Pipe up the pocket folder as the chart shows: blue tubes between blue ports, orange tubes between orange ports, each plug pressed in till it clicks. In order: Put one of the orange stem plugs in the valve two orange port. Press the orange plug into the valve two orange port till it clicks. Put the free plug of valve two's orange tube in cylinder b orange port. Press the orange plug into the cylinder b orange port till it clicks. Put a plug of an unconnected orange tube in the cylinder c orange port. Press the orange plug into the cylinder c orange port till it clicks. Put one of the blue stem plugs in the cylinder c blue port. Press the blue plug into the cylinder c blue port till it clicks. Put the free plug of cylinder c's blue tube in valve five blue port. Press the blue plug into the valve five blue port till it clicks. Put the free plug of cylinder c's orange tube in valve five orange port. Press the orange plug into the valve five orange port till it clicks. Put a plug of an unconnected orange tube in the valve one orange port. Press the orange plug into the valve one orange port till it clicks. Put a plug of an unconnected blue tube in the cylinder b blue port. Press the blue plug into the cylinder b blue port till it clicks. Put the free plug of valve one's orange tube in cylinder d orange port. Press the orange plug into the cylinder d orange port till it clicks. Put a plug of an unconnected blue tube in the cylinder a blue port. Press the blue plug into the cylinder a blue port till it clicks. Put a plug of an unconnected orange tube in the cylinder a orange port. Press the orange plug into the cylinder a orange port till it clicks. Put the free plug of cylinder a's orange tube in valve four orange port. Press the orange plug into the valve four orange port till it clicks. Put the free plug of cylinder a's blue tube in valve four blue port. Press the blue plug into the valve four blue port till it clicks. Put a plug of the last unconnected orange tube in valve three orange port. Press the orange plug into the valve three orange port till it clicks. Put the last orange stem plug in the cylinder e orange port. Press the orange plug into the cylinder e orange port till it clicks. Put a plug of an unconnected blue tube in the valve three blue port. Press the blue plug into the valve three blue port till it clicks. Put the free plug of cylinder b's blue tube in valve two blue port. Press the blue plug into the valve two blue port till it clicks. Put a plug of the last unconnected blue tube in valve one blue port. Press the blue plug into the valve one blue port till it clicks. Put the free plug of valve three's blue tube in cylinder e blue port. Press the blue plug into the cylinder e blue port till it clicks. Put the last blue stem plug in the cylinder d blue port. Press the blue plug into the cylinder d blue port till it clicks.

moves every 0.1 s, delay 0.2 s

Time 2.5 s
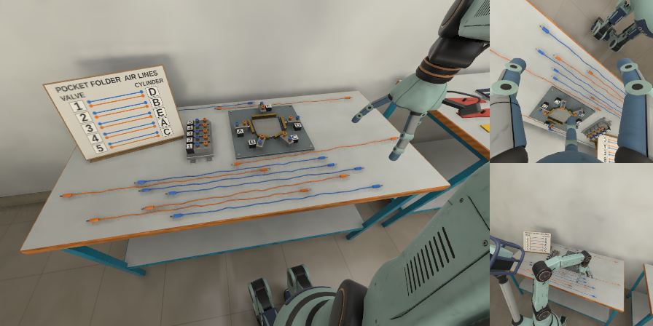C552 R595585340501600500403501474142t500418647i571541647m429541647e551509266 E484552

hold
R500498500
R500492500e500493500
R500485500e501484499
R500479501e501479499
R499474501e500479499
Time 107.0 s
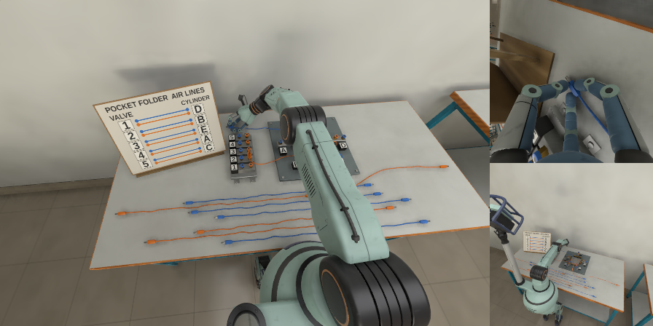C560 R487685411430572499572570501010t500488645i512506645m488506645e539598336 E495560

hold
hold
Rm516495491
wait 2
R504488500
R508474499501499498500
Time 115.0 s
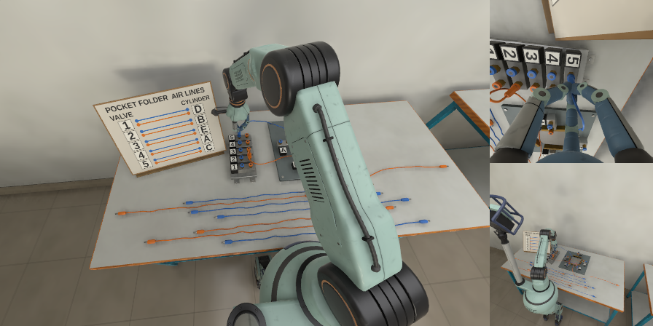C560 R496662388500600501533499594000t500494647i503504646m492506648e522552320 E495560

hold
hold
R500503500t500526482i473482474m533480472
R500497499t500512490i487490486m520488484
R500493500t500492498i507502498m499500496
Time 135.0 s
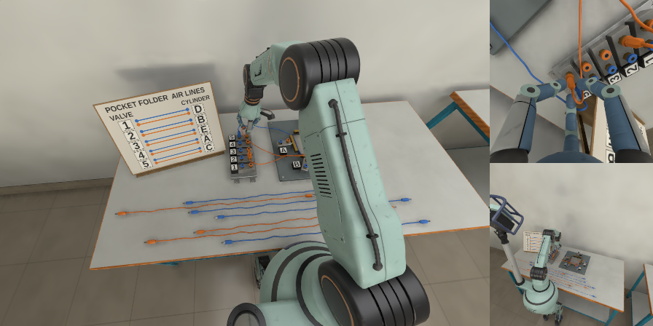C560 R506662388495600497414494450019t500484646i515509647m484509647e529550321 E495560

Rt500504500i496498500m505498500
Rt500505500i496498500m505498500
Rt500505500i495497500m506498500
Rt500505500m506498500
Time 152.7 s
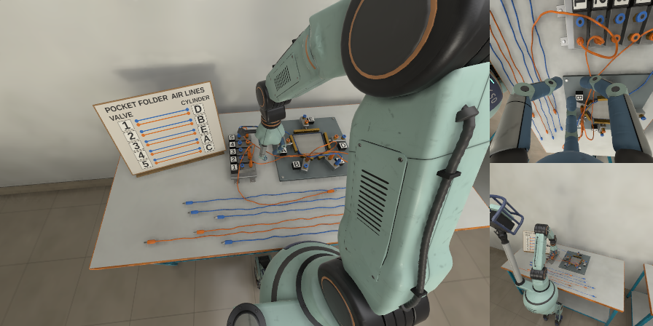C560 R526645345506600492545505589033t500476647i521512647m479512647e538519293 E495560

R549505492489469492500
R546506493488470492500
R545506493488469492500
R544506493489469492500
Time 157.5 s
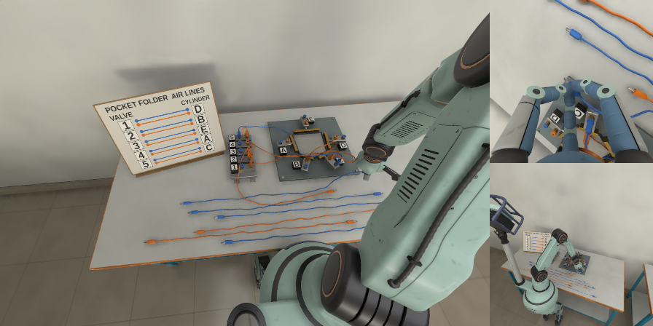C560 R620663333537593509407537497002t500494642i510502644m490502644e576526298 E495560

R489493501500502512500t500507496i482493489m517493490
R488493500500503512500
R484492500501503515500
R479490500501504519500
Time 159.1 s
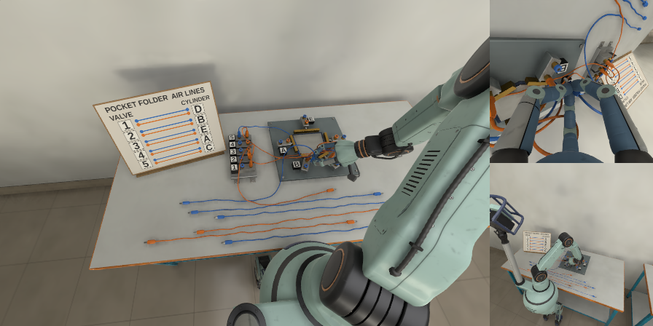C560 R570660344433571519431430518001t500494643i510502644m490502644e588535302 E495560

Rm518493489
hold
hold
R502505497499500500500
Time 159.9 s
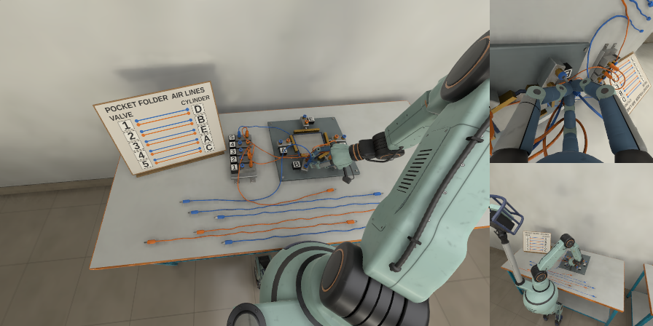C560 R570665344432571519431430519001t500494643i510502645m490502645e590540306 E495560

R497503503
R499502501
R501502499
R501503499
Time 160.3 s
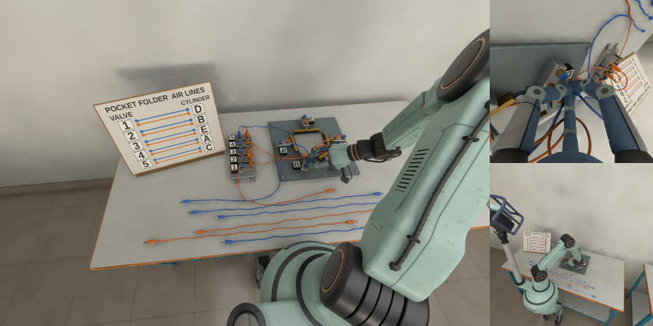C560 R569667345432571519431430519001t500494643i510502645m490502645e590541307 E495560

R500504500
R499505501499500500500
R499506501
hold
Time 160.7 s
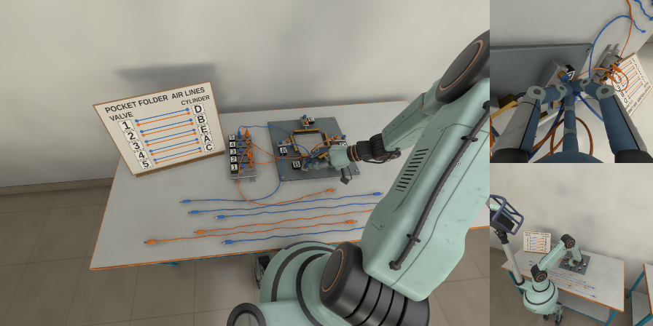C560 R569668345432571519432430519001t500495643i510502645m490502645e590542308 E495560

R500503500t500508496
hold
Ri481492488
Rm519492488
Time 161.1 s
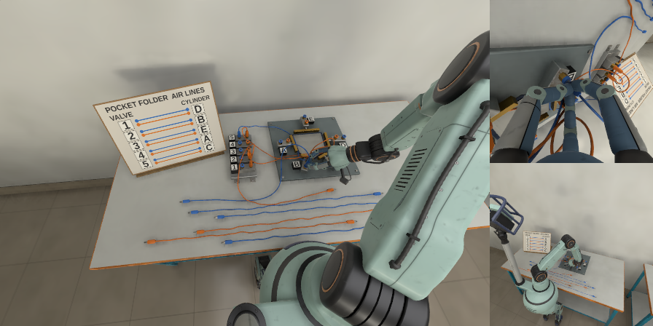C560 R569669345432571519432430519001t500495643i510503645m490503645e590543309 E495560

Rt500514491i473487480m526488481
R499503501t500516488i470486476m529486477
R499504501500500499500t500514490i473487479m526488480
R499502500499500496500t500503497i485494490m515494491
R498499500497500489500t500490503i500503499m500502499
R496494500494500479500t500486505i505506502m495506502
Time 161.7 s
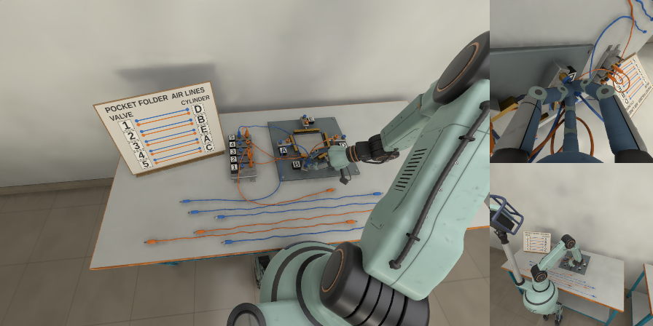C560 R569669345432571519431430519000t500497642i510503645m490503645e590543309 E495560

R494490500492500471500t500488504i506507502m494507502
R492487501491500468500i506507502m494507502
R492486501491500468500t500499501i502503501m497506502
R492488502492500470500i499500500m499505501
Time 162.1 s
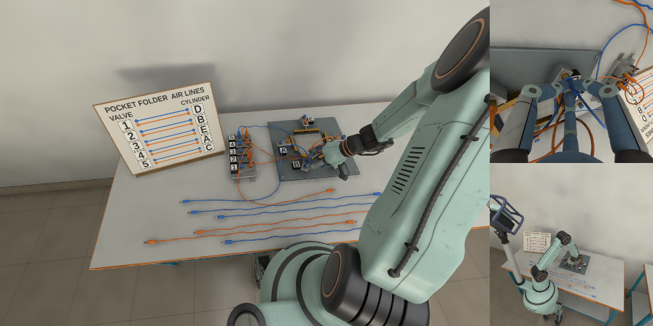C560 R569667345454588512415453524014t500485646i513507646m487505646e578533305 E495560

R493490504494499475500t500505500i496497500m504499501
R496495504498499485500t500506500i495497500m505497500
Rt500506500i495497500m505496500
Rt500505500i495497500m506495499
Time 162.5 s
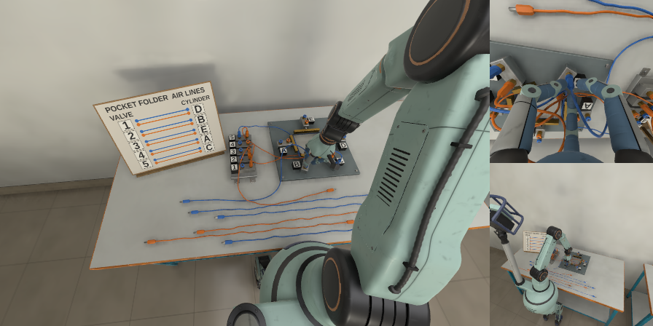C560 R567662345495600500404495527019t500484647i515509647m484511647e560525302 E495560

Rt500506499i495497499m506496499
Rt500506499i495497499m506496499
Rt500505500i495497500m505497500
R501504499t500505500m505497500
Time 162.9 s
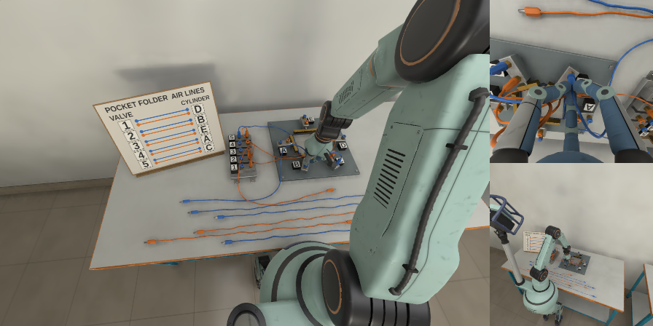C560 R566662346500600500404500526004t500492647i509506647m491505647e558525301 E495560

R502509499t500503499i494497499m502499499
R501511500t500501498i493496498
R500512500t500505498i495497497m505496497
Rt500509496i490494494m511493494
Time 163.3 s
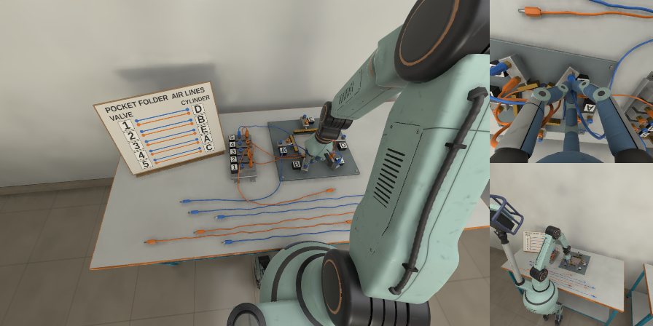C560 R567663346500600501404500526001t500493648i508505648m492505649e559525302 E495560

hold
hold
hold
hold
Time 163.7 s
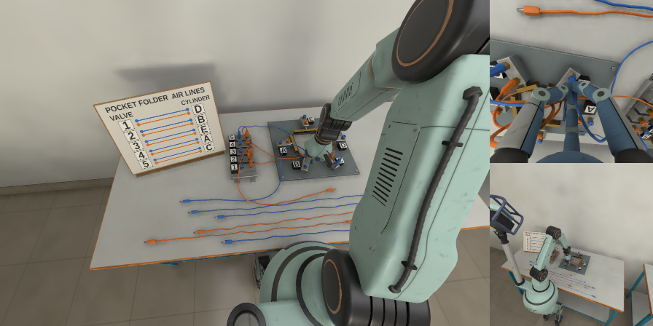C560 R567664346500600501404500526000t500495647i506505648m492506648e559526303 E495560

hold
hold
hold
hold
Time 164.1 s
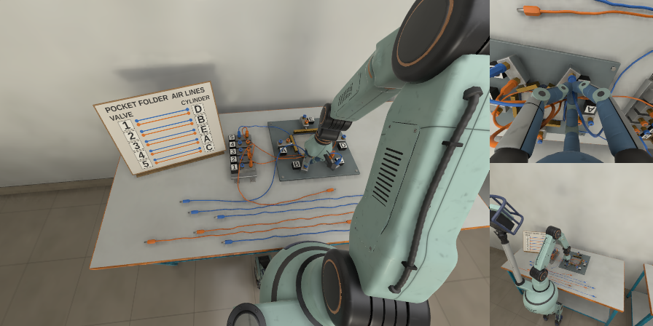C560 R567664346500600501404500526000t500495647i506505648m492507648e559526303 E495560

hold
hold
hold
hold
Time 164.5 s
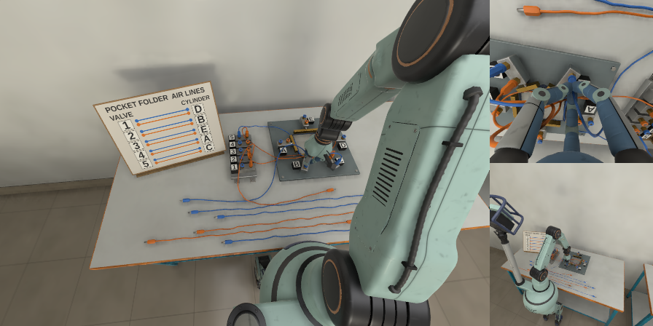C560 R567664346500600501404500526000t500495647i506505648m492506648e559526303 E495560

hold
R499503500t500507497i491494495m510492495
R499497500t500499499i498498497m503496497
R500494500t500488500i509504499m493502499
R500490499t500482500i514508499m488506499
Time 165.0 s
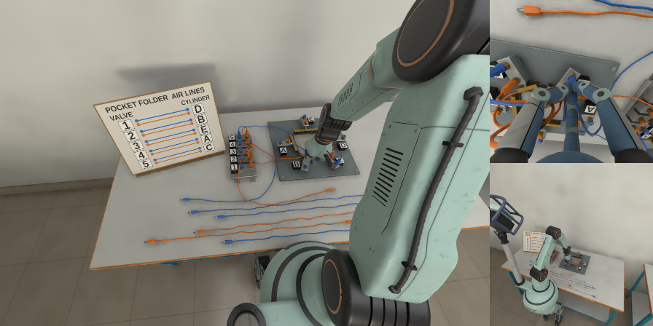C560 R567664346500600501404500526000t500495647i506505648m492506648e559526303 E495560

R500480500t500483500i514509499m487507499
R500472500t500490500i510506500
R500469500i504502500m496502500
R501470498
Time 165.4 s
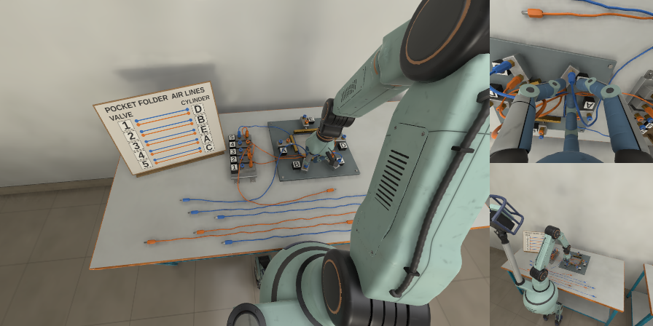C560 R567658346500600501404500526025t500479647i517510647m483510647e558522299 E495560

R505483490499499498500
R510499481499497494500
R513513476499493486500
R513521475499489480500
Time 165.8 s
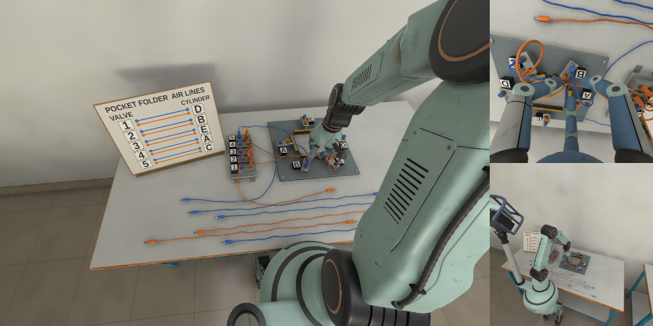C560 R568647344501600500403501526033t500475647i521512647m479512647e557516290 E495560

R510521479500488479500
R508520481500488479500
R508521482499488478500
R510524481499487475500
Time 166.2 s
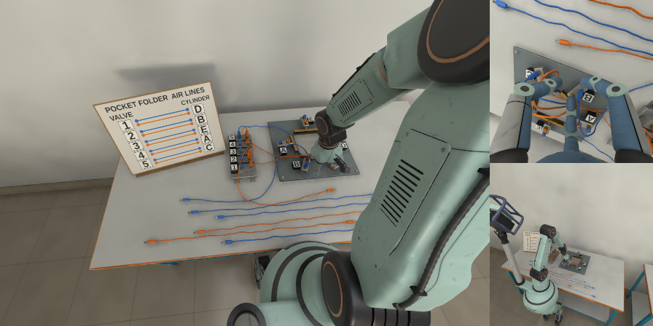C560 R574654334526597501404526512033t500475647i521512647m479512647e553517291 E495560

R513530481500486474500
R515535481501485474500
R514536488501489483500
R512533494501495492500
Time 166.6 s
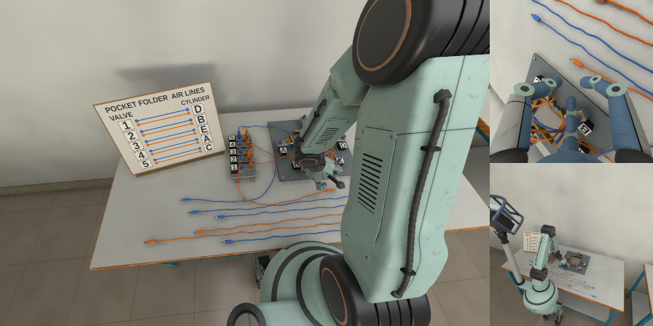C560 R579665325557582507419558493033t500475647i521512647m479512647e545528305 E495560

R508520497500499497500
hold
R500501499
hold
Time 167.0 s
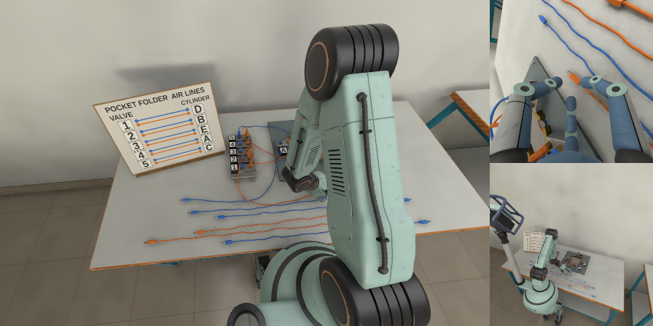C560 R584677322569571514430570486033t500475647i521512647m479512647e540546320 E495560

R501501501
R506506501500499500500
R511512501500498500500
R512513503500498500500
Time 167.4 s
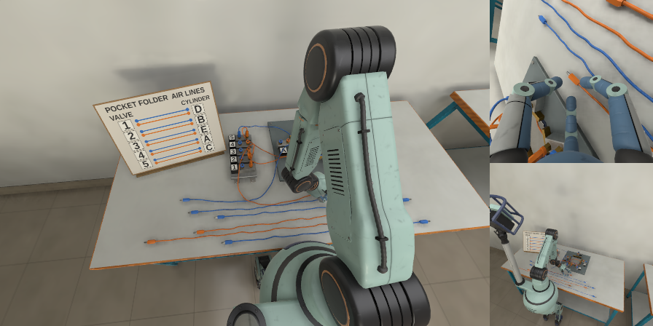C560 R584678322569571514430570486033t500475647i521512647m479512647e540546320 E495560

R510511503501498500500t500507500i495497500m505497500
R507509501t500513500i490494500m511494500
R504507501500499500500t500510500i492495500m508495500
R501505500t500505497i493497497m507497497
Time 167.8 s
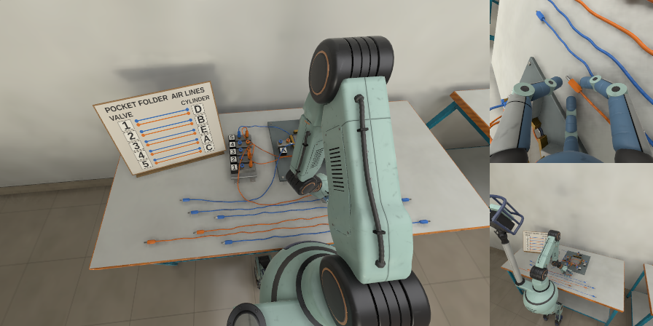C560 R589683323569571516431570484031t500476647i520512647m479512647e545552324 E495560

R500504500t500510495i487494493m513494493
Rt500515492i481491488m519491488
Ri481492489m519492489
Rt500507496i485495492m515495492
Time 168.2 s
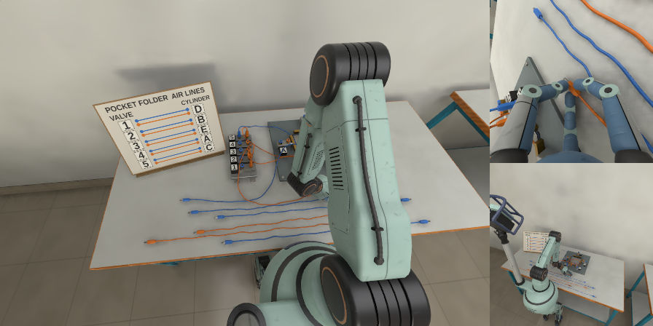C560 R590685323569571517431571484010t500488645i512504645m487504645e546554326 E495560

Rt500502499i491499497m509499497
Rt500498501i496502500m504502500
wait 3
R501497500
R501492500
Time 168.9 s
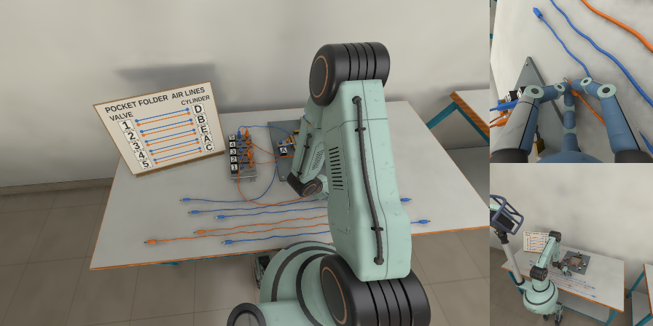C560 R590685323569571517431571484005t500491644i511502645m489502645e546554326 E495560

R501487500t500501500i494500498m506500498
R500486500i493499497m507499497
R500491500t500502499i492498496m508498496
Rt500503498i491497495m509497495
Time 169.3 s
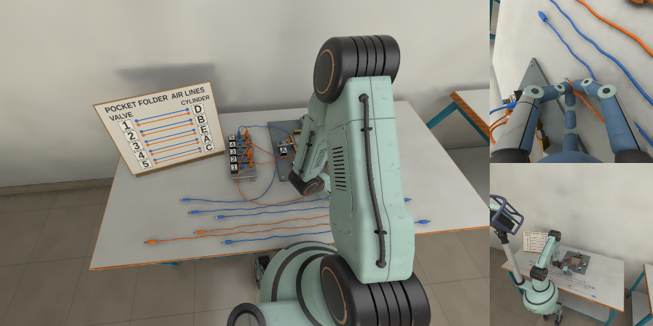C560 R590681323568571517431570484005t500491644i511504645m489504645e546550324 E495560

Ri490497495m510497495
Rt500503498i489496494m511497494
Rt500503499i488496494m512496494
Rt500501500i492498496m508498496
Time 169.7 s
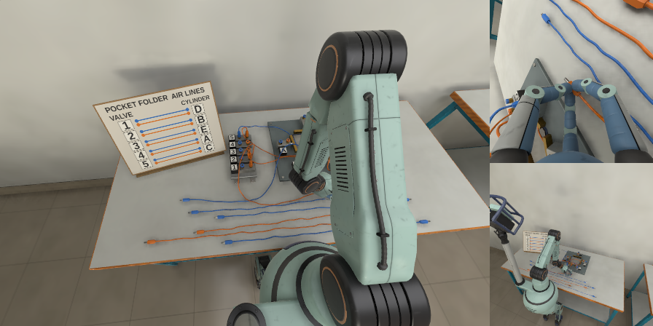C560 R590679323568571517431570484003t500493643i511503645m490503645e546548322 E495560

Rt500495503i499502500m501502500
R500498500t500501500i491498496m509498496
R499486502t500507496i484494491m516494491
R499472504500500502500t500510494i483493489m517493489
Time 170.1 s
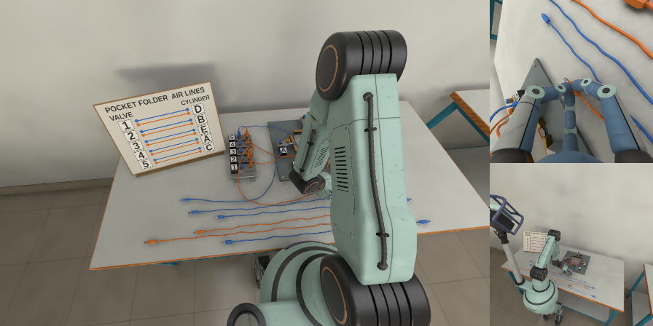C560 R590679323569571517431571484005t500491644i511503645m489503645e546548322 E495560

R500461505499503510500t500510495i482493489m518493489
R501471504499503511500
hold
hold
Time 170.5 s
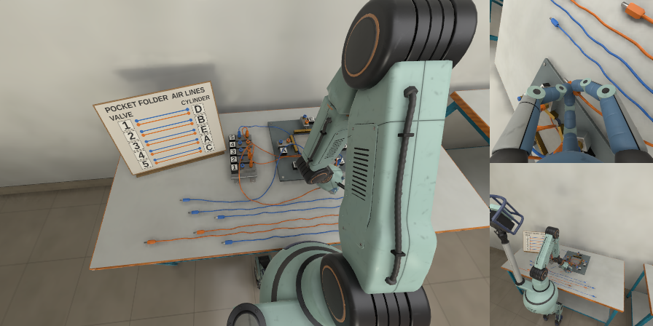C560 R590666325562577515425564485001t500495643i510502644m490502645e549534312 E495560

R499500501
hold
R500498500500500501500
R500488502500501504500
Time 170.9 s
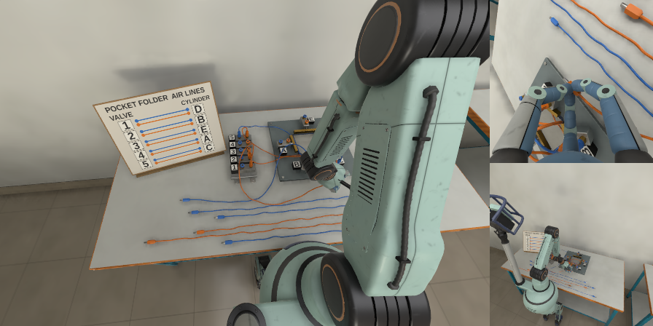C560 R590666325561578515423563485001t500495643i510502645m490503645e551530308 E495560

R500476505499502509500
R500470505499503514500i481492489m519492489
R500469505499504517500
R500473506499504517500
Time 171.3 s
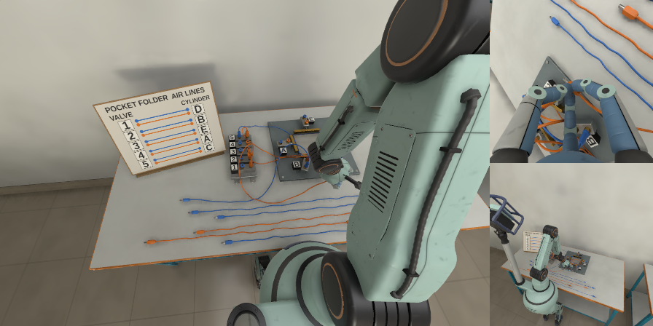C560 R590659326553584513417555486001t500495643i510503645m490503645e553523300 E495560

R500477507499503516500t500509495m519492488
R500481505499503514500
R500484503499503513500
R500482503499503515500
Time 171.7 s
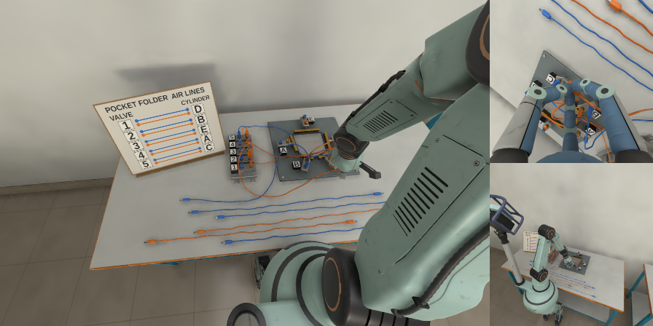C560 R589647328532594510406533491001t500495643i510502645m490502645e557513283 E495560

R499480503499504517500
R499475505498505522500
R499470507498505527500
R499466508499505530500
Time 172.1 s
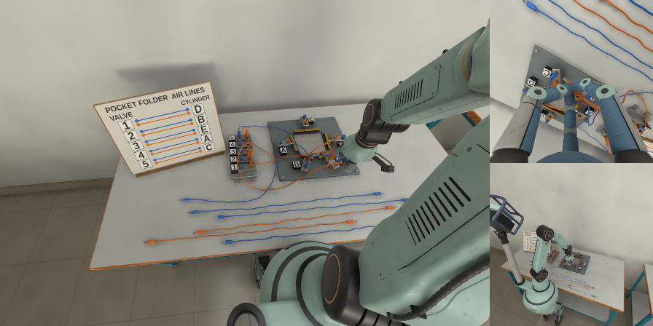C560 R589639330510599508401510497001t500495643i510502645m490502645e560509275 E495560

R499464508499506532500
R499462507499507533500
R499460507498507532500
R499457507498506529500
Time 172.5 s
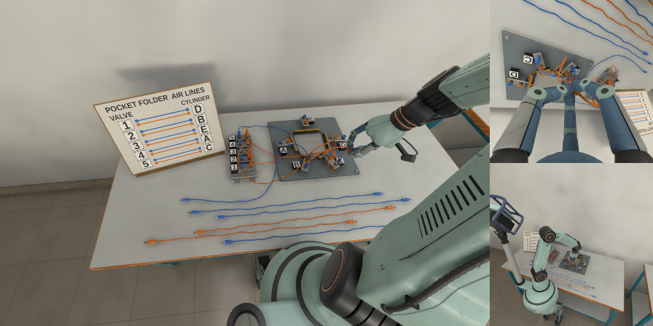C560 R588624333467594508406466506001t500495643i510502645m490502645e566510273 E495560

R499458506499504525500
R498463505499503517500
R497472504499501508500
R497485502499500503500
